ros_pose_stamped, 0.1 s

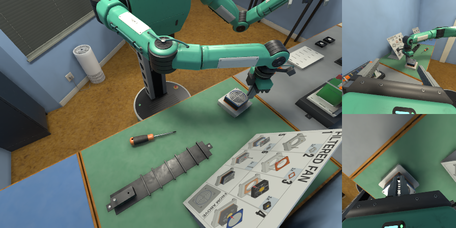R 665 128 81, 0 0 -100, 87 -49 0, 7. L 542 466 324, 52 -83 -18, -85 -48 -23, 110. Base. Camera 884 -405 630, -49 27 -83, 53 85 -4
right_pose: {position: {x: 0.6651, y: 0.1277, z: 0.0810}, orientation: {x: -0.863, y: -0.505, z: 0.000, w: 0.002}}
right_gripper: {position: 0.0073}
left_pose: {position: {x: 0.5417, y: 0.4661, z: 0.3242}, orientation: {x: 0.623, y: -0.451, z: 0.592, w: 0.241}}
left_gripper: {position: 0.1100}
base: {forward: 0.0000, left: 0.0000, turn_left: 0.000}

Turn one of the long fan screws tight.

right_pose: {position: {x: 0.6656, y: 0.1279, z: 0.0808}, orientation: {x: -0.967, y: -0.255, z: 0.002, w: 0.003}}
right_gripper: {position: 0.0000}
left_pose: {position: {x: 0.5417, y: 0.4662, z: 0.3241}, orientation: {x: 0.623, y: -0.452, z: 0.592, w: 0.240}}
base: {forward: 0.0000, left: 0.0001, turn_left: 0.000}
